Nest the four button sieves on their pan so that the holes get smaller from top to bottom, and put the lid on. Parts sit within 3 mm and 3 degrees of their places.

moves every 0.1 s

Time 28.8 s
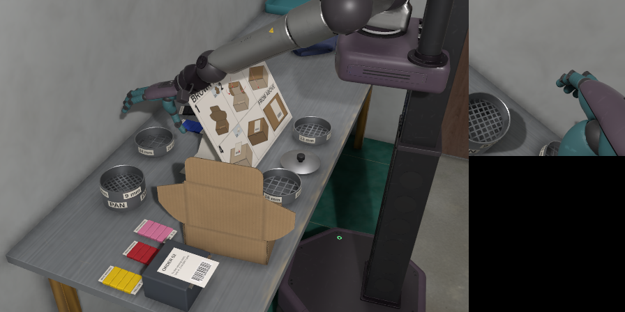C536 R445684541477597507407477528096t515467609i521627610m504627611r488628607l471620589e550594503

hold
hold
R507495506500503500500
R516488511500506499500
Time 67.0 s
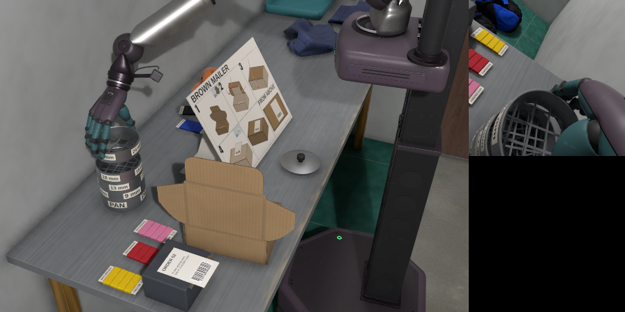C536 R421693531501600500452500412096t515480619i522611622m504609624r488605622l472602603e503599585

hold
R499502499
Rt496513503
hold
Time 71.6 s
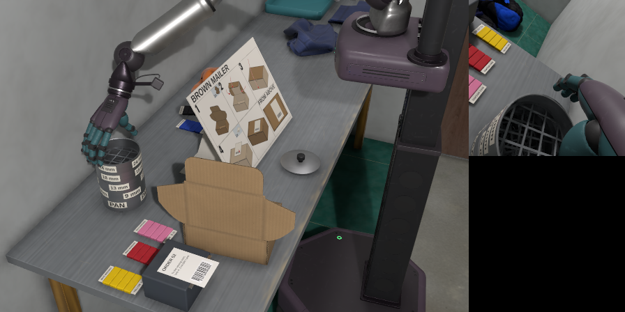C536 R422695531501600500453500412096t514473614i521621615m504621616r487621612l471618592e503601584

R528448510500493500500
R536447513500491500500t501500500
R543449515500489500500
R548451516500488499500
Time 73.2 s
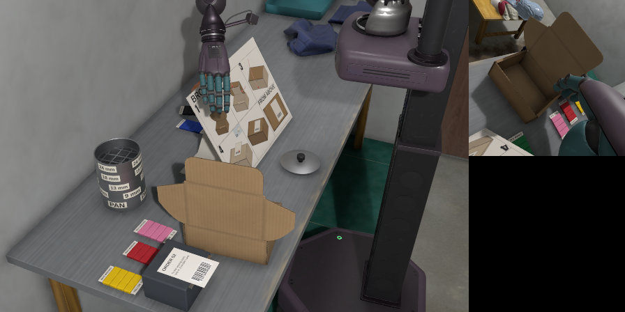C536 R491671550500600501511501401096t515473614i521621615m504621616r487621612l471618591e531558619

R555542521499483500500e500515518
R554543521499484500500e498518517
R554543521500484500500e497520517
R553544521500485500500e495523515
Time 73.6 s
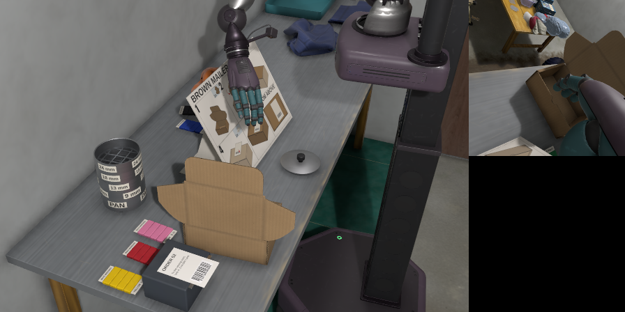C536 R509684556500600500529500404096t515473614i521621615m504621616r487621612l471618591e530565625

R553544521500486500500
R553544521500487499500
R553544520500487499500
R552545520500488500500
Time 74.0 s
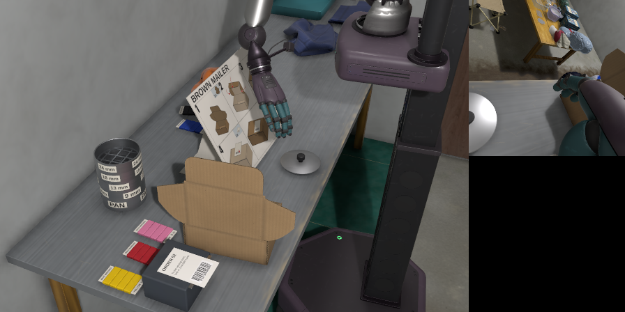C536 R526698562500600500543500410096t515473614i521621615m504621616r487621612l471618591e528573630

R549544519500490500500
R545542518500492500500
R536537514
R526530510
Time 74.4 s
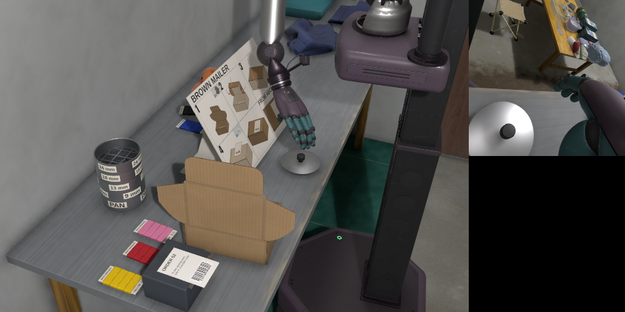C536 R541712568500600500552500415096t515473614i521621615m504621616r487621612l471618591e526585634

R515520506
hold
hold
hold
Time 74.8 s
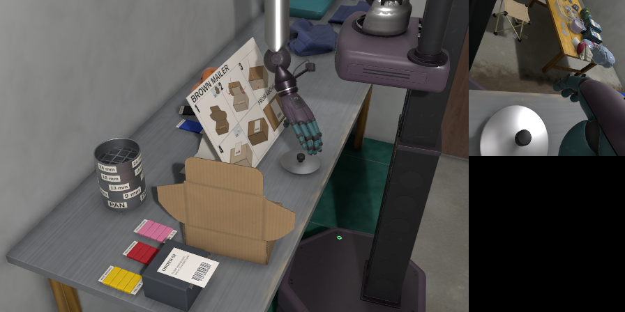C536 R545716569500600500553500415096t515473614i521621615m504621616r487621612l471618591e525589635

hold
R500509501t500503503i500492505m500493505r500493505l501494505
R500517500t500512507i500487508m500488508r500488508l501489509
R500525500t500512507i500487508m500488508r500488507l500490508
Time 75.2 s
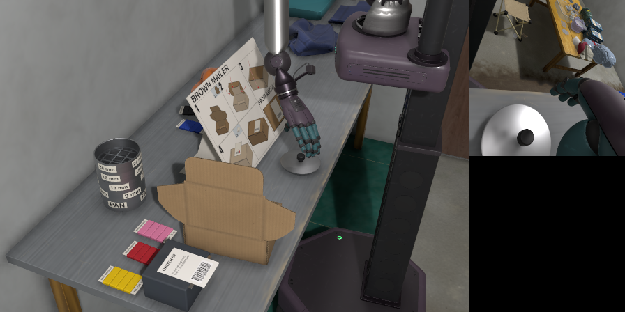C536 R545719569500600500553500415096t515480619i521612621m504613622r487613618l472610598e524591635

R500529500i500488506m500488505r500488505l500490507
R500530500t500504502i500487503m500488502r500488502l500490506
R500527500t500508503i500488502m500488501r500489501l501491505
R499522501t500510503i500488500m500487500r500488500
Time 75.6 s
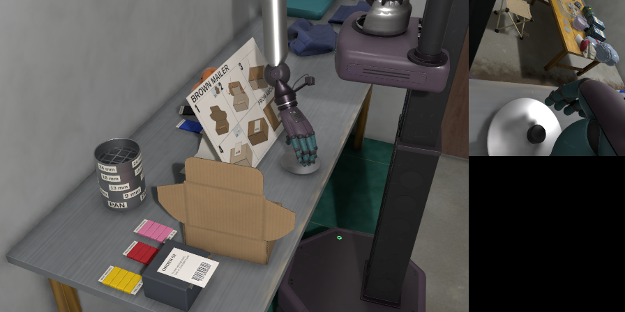C536 R545728568500600500552500415092t515489623i521595626m504597625r488598622l472598605e522600635

R499517502t500510502i500489500m500488500r500488500l500493503
R499511501i500490500m500488500r500488500l500491503
R500507501t500511500i500489500m500488500r500488500l500491503
Rt500511500i500496500m500495500r500495500l500491501
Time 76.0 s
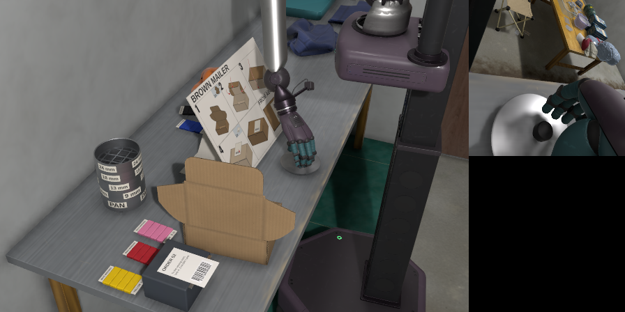C536 R545731568500600500553500415065t515502625i521581626m504582625r488582622l472588609e522604635

Rt500510500i500496500m500495500r500496500
R499501501t500510500r500498500l500496500
Rt500501500i500497500m500498500l500498500
Rt501510499i500492499m500496499l500498500
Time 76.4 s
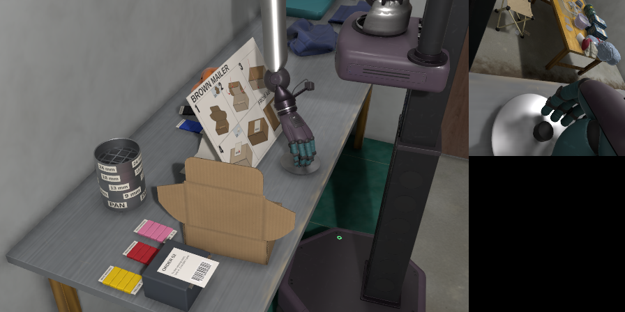C536 R545731568500600500553500415053t515511625i521578626m504579625r488580622l472582609e522604635

Rt500502500i500498500m500499500
Rt500510499i500495499m500497500r500492500l500492500
Rt500504500i500495500m500496500r500495500l500495500
Rt500504500i500495500r500495500l500495500
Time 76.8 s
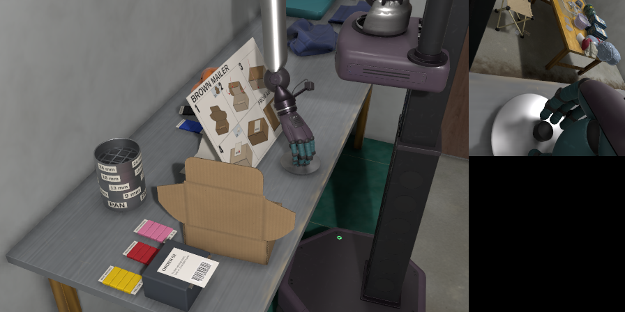C536 R545731568500600500553500415039t515519624i521571625m504574625r488574622l472576609e522604635

Rt500503500i500496500m500496500r500495500l500495500
Rt500504500i500496500m500496500r500495500l500495500
Rt500504500i500496500m500496500r500495500l500495500
Rt500504500i500496500m500496500r500495500l500495500
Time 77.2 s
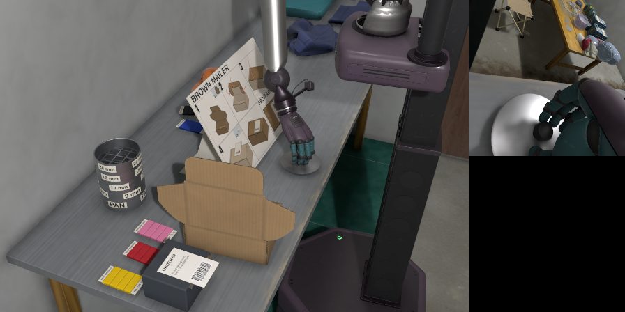C536 R545731568500600500553500415030t515523624i521567625m504569625r488568622l472570609e522604635

Rt500504500i500495500m500496500r500495500l500495500
Rt500504500i500501500m500496500r500495500l500495500
Rt499504500i500502500m500496500r500495500l500495500
Rt499504500m500496500r500495500l500495500
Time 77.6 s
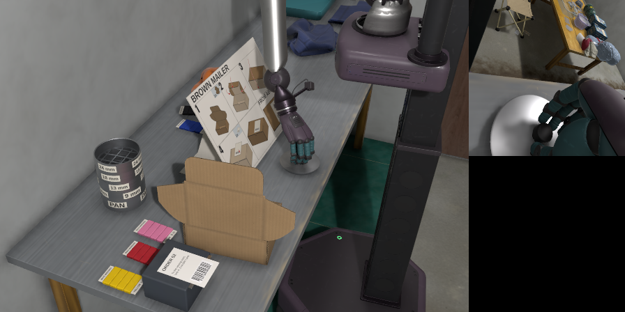C536 R545731568500600500553500415023t515528624i521567625m504564625r488562622l472563609e522604635

Rt500505500m500496500r500495500l501495500
Rt501500500m500496500r500495500l501494500
Rt500499500m500496500r500495500l500495500
Rt500507498i500497499m500499499r500502500l500503500
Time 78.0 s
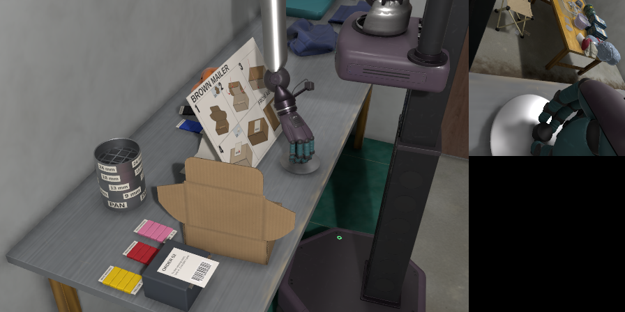C536 R545731568500600500553500415020t515528624i521567625m504561625r488556622l472557609e522604635

Rt501514496i500493498m500498498
Rm500499499r500503500l500504500
Rt501512497i500493499m500497499
R499495501t501513496i499492498m500496499
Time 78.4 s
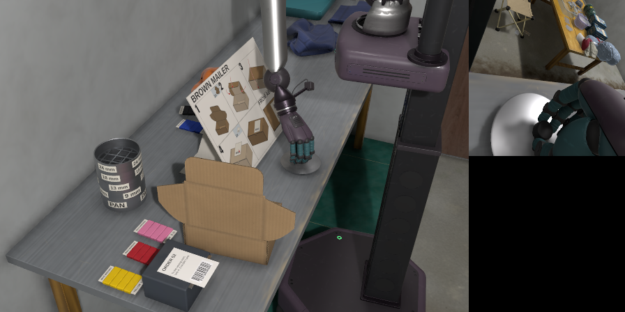C536 R545731568500600500553500415016t515533624i521566625m504561625r488559622l472561609e522604635

R498485500t501516495i499490497m501495498
R491473495500501500500
R480463487500504500500t501516495i500489497m501495498r500499500l500499500
R469458478500506500500t501517494i499488497m500494498
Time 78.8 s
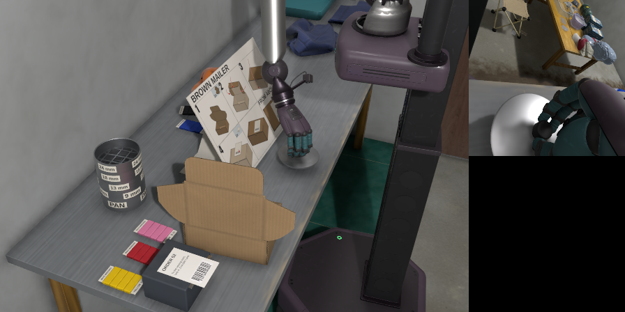C536 R542722566500600500551500414015t515533624i522566625m504561625r488559622l472561609e522597634

R460457471500509500500t502520493i499487496e495459479
R456458467499511500500t502522492i499485495m500493497e495462477
R453460465499512500500t502523491e496465478
R451462464499514500500e496468476
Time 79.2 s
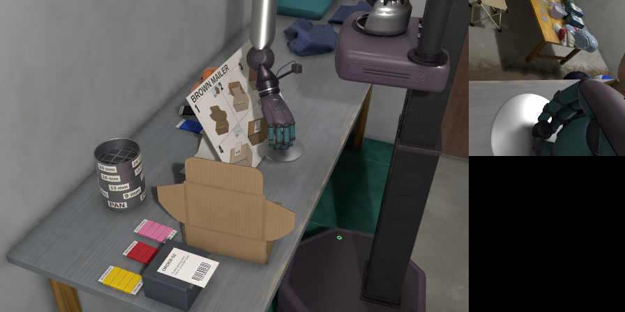C536 R528709555500600500540500408014t515534624i521566625m504560625r488558622l472560609e521585627

R450463463500515500500e496470475
R449463463500516500500e497472474
R449464462500516500500e497473473
R449465462499517500500e497475471
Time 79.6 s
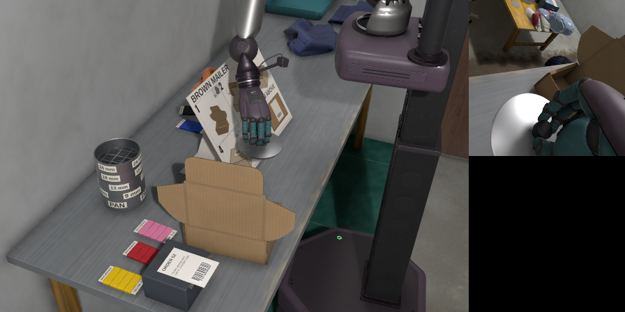C536 R512697543500600501524501403014t515534624i521566625m504560625r488558622l472560609e519576620

R448466461499517500500
R447468463499518500500
R445469464499518500500
R442471467499518500500
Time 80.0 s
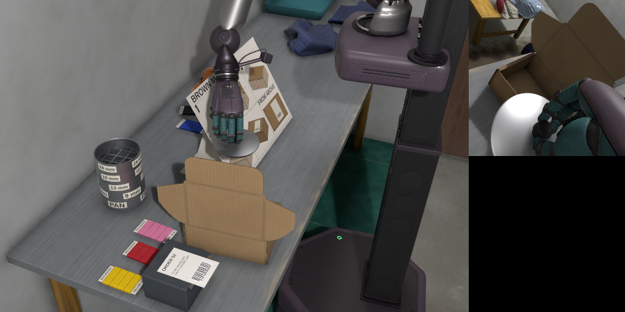C536 R495687531501600500504500400014t515534624i521566625m504560625r488558622l472560609e518569610

R439473471500518501500
R436476475500518501500
R433480480500518501500
R431485486499518500500
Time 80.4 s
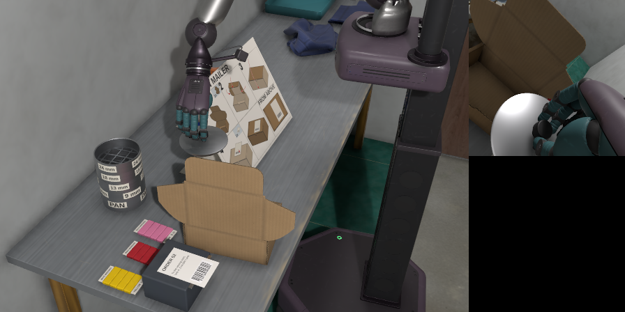C536 R475679523500600500484500401014t515534624i521566625m504560625r488558622l472560609e516566599

R429490494499517500500
R428495500500516500500
R427499506500515501500i499484495
R427504511500514501500
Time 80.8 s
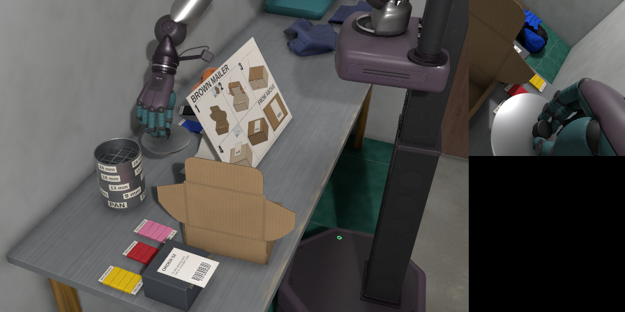C536 R452677523501600500467500406014t515534624i521566625m504560625r488558622l472560609e512570591

R428508515500513501500
R431512518500512501500e484534480
R435515520500510501500
R444517519500508501500
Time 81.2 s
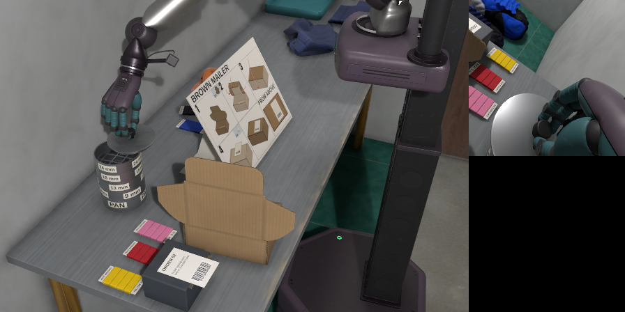C536 R430681528500600500455500411014t515534623i522566625m504560625r488558622l472560609e507581586

R456518516
R470516512
hold
hold
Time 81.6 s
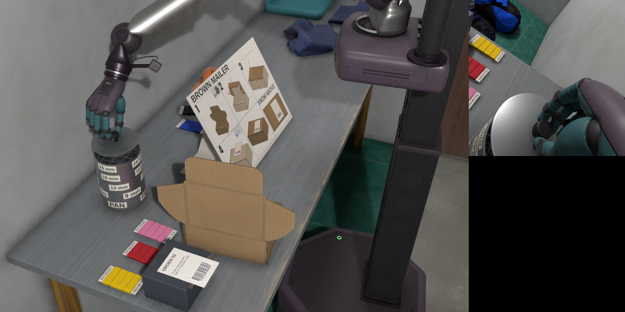C536 R421685531500600500453500412014t515534623i522566625m504560625r488558622l472560609e504593583

R497502502
hold
Rt503521492i499483494
hold
R499503502499500500500
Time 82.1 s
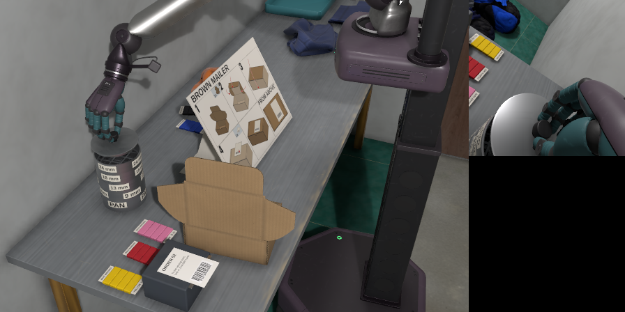C536 R421685531500600500453500412014t515534624i522566625m504560624r488558622l472560609e504593583

R499505503
R499507503498500500500
R499507503498500500500
R499508503497500500500
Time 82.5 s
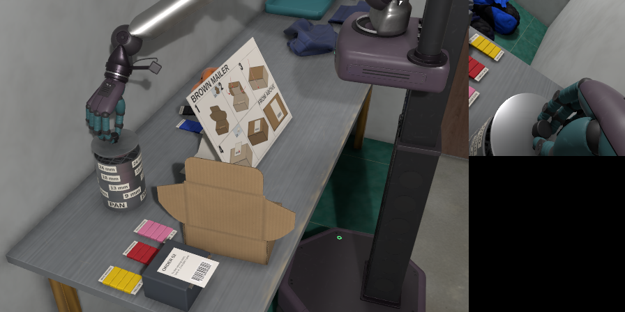C536 R421686532500600499453499412014t515534624i522566625m504560624r488558622l472560609e503595584

R499508504
R499508504498500501500
R499508504498500501500
R499508503
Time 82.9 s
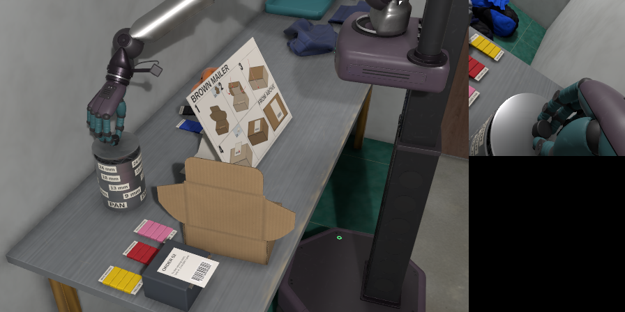C536 R421689532499600496453496412014t515534624i522566625m504560624r488558622l472560609e503596586

R499508502
R499508501
R499508501
R499508501
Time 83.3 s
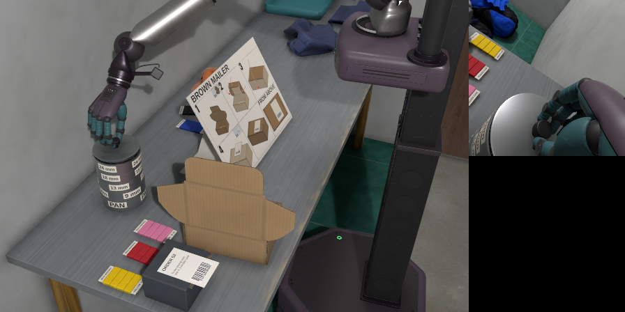C536 R421691532499600496453496412014t515534624i522566625m504560624r488558622l472560609e503598586

R499508502
R499508502i498482494m501495499
R499508501
R499506501
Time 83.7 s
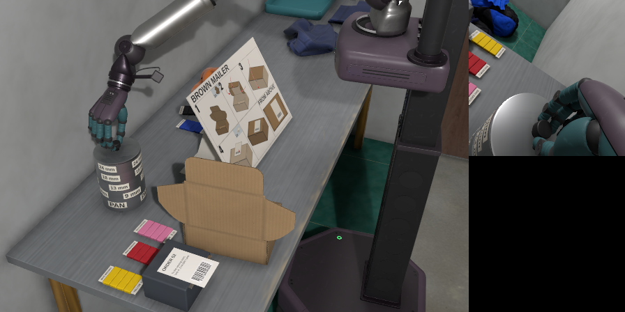C536 R421693533499600496453495412014t516534624i521566625m504560625r488558622l472560609e503600586

hold
hold
R499501501
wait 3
Rt502518494i499485495
Rt501508498i499494498m500498499
Rt500499500i500501500m500501500r500501500l500501500
Rt500498500i500503500m500503500r500503500l500503500
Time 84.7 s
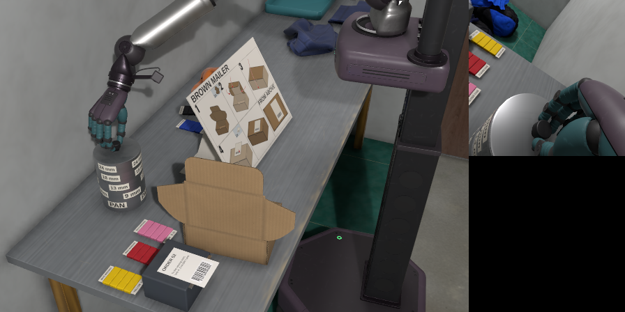C536 R421693532499600496453495412017t516532624i521567625m504561625r488559622l472561609e503600586

Rt500496500i500504500m500505500r500505500l500505500
Rt500485500i500514500m500515500r500513500l500517500
Rt500485500i500511500m500515500
Rt499490500i500504500m500510500r500511500l500512500
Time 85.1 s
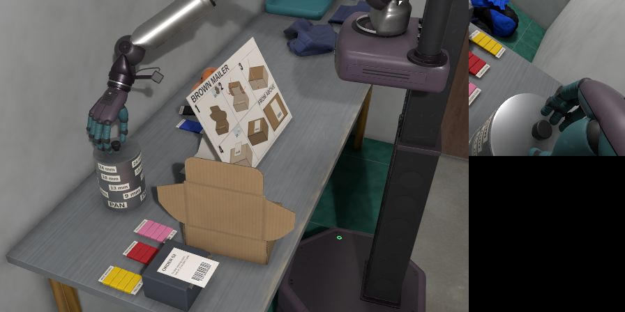C536 R421693532499600496453495412044t516518624i521579625m504576625r488571622l472577610e503600586

Rr500508500
hold
hold
R499495502
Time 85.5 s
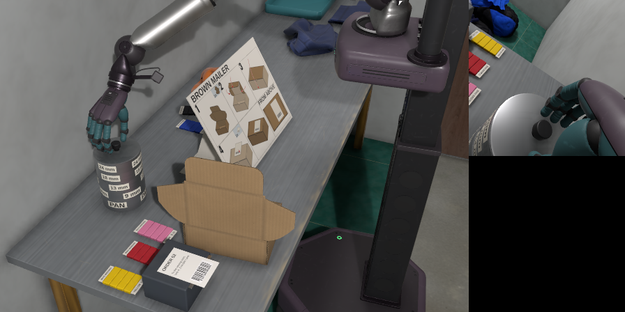C536 R421693532499600496453495412045t515517624i521577626m504577625r488578622l472580610e503600586

R499486502
R500470504
R501457506
R504449510
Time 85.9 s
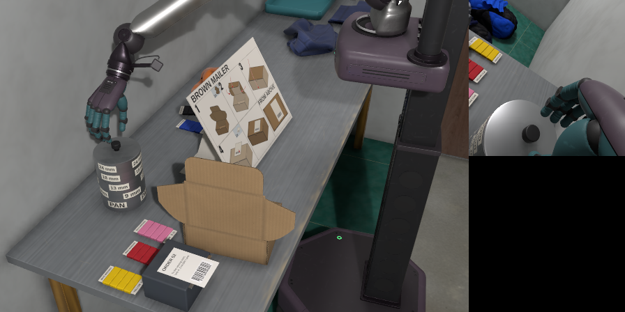C536 R421683533499600496453495412045t515517624i521577626m504577625r488578622l472580610e504594587

R506447514
R507454517
R507464517
R506478513
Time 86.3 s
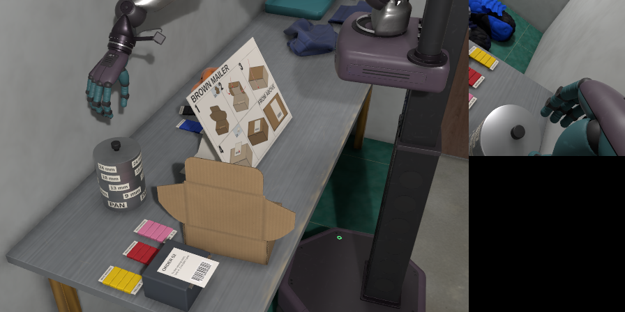C536 R424669538498600496453495412045t515517624i521577626m504577625r488578622l472580610e508581591

hold
hold
hold
hold
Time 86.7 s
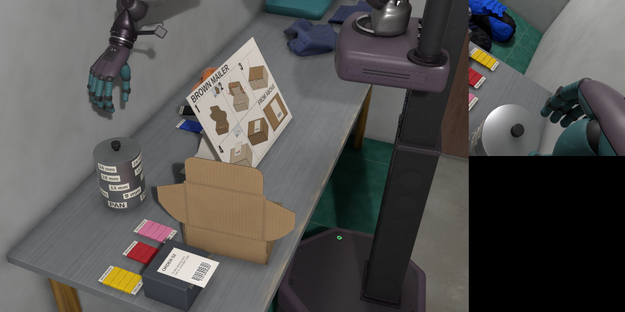C536 R424667539499600496453495412045t515517624i521577626m504577625r488578622l472580610e509578593

hold
hold
hold
hold
